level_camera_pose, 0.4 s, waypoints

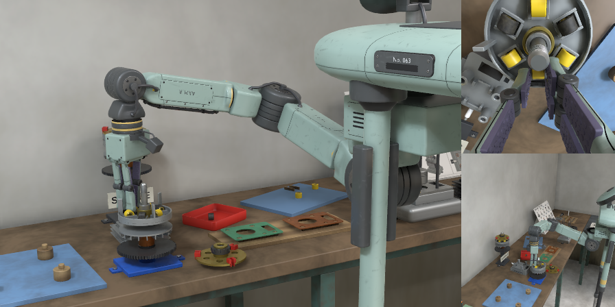R -222 439 1563, -1 100 0, -55 0 -84, 17. Base. Camera 1377, -1 21 98, 100 3 0
R445610641499600500445500416017 B500500500

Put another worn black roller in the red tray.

R445607641500600500445500417017
